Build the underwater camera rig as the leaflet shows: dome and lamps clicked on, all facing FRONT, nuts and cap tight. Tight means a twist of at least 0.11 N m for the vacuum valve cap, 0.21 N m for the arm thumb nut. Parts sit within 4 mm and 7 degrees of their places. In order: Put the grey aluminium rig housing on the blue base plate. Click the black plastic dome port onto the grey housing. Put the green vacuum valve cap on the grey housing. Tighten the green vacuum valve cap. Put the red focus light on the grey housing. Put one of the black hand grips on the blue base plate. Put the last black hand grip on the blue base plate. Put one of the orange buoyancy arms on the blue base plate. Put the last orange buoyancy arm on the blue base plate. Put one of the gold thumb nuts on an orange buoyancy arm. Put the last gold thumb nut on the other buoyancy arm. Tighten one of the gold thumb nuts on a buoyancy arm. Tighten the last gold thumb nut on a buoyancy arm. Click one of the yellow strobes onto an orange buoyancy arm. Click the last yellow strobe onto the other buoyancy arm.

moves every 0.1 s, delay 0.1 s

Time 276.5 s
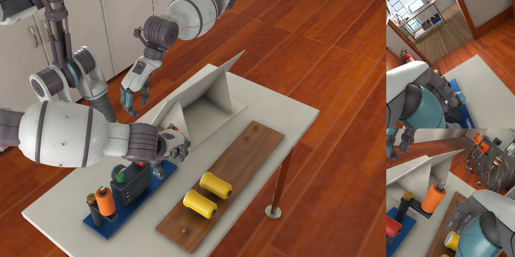C544 R487713434502600505557495582062t521516653i534599654m509599655e365626400 L457702488500600501557499582030t522467653i534417654m509417654e533659604

R553518512e549515510
R553516511500502498500e548515513
R550519511500502498500e547517514
R543523509e540518515
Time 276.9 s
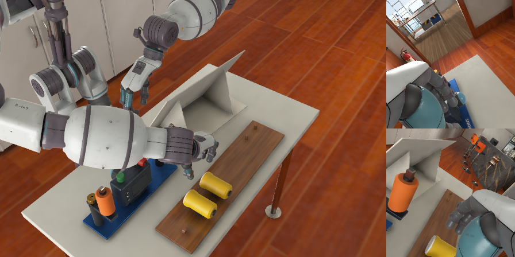C544 R508720439504600506558493581062t521516653i534599654m509599655e386632404 L457702488500600501557499582030t522467653i534417654m509417654e533659604

R534527507500501498500e533520515
R521531504e522521512
R509531502500501499500e512520509
R502526500e505516505
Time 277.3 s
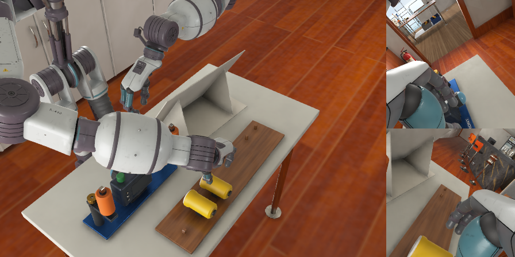C544 R520731441505600507559492580062t521516653i534599654m509599655e400640410 L457702488500600500557500582030t522467653i534417654m509417654e533659604

R500515499e502509503
R500506499
R499503500
hold
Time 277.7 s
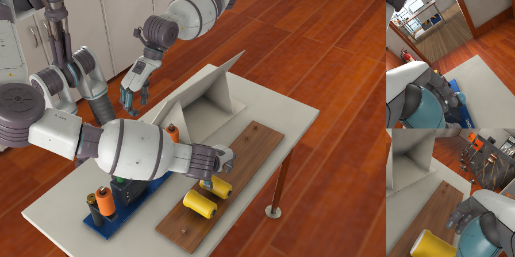C544 R520736441505600507559491580062t521516653i534599654m509599655e401644412 L457702488500600500557500582030t522467653i534417654m509417654e533659604

hold
R500504500
R500509501
R500518502
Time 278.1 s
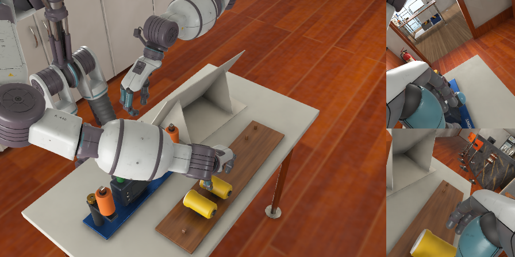C544 R520738441505600507559491580062t521516653i534599654m509599655e401644412 L457702488500600500557500582030t522467653i534417654m509417654e533659604

R501522502
R501524502
R501520501e506510506
R501513501e504505504
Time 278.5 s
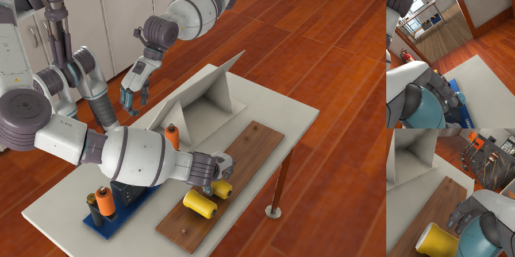C544 R521746442505600507559491580062t521516653i534599654m509599655e403650414 L457702488500600501557500582030t522467653i534417654m509417654e533659604

R501506500
hold
R500501500
hold
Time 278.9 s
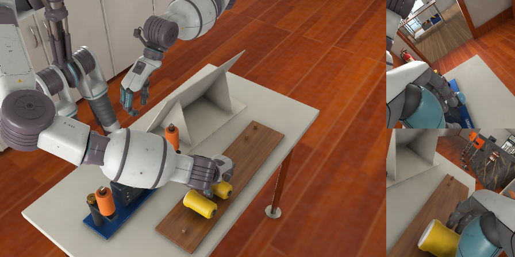C544 R521749442505600507559491580062t521516653i534599654m509599655e404652415 L457702488500600500557500582030t522467653i534417654m509417654e533659604

hold
hold
Rt500504500i500497500m500496500 Lt500504500i500496500m500496500
Rt500508500i500493500m500493500 Lt500508500i500492500m500492500
Rt500511500i500490500m500490500 Lt500511500i500489500m500490500
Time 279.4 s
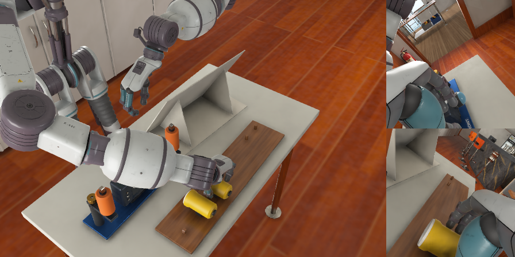C544 R521749442505600507559491580061t521517653i534598654m509599655e404652415 L457702488500600500557500582031t522468653i534417655m509416654e533659604

Rt500501500i500500501m500499500 Lt500511500i500489500m500489500
Rt501509499i499497500m500497499 Lt500509500i500491500m500491500
Rt502524495i499490498m500490496
Rt504538490i498481496m499482494
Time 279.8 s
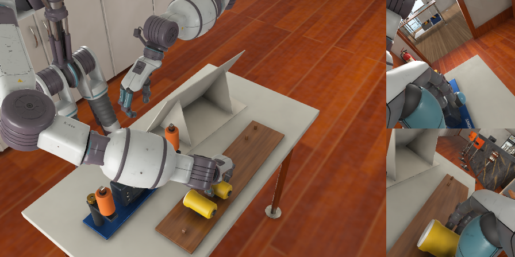C544 R521749442505600507559491580052t521522653i534594655m509594655e404651415 L457702488500600500557500582054t522479653i534405655m509405654e533659604

hold
Rt504538489i498479495m499480494
hold
R500498501
